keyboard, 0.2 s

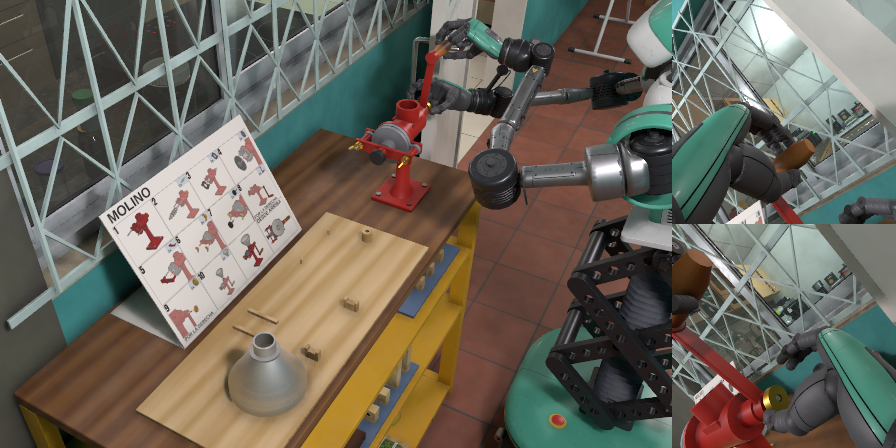R 211 825 1535, -71 0 -71, -68 -27 68, 55, tips 13 9 124, 24 79 125, 7 80 126, -10 40 66, -22 39 59. L 252 685 1537, -80 51 30, 44 85 -28, 22, tips 15 -27 124, 25 -64 125, 5 -64 125, -10 -43 56, -22 -42 51. Base. Camera 1024, 0 62 79, 100 0 0

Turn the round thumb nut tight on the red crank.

R> a7 r8 w4 x13 thumb 1 2 0 L> x15
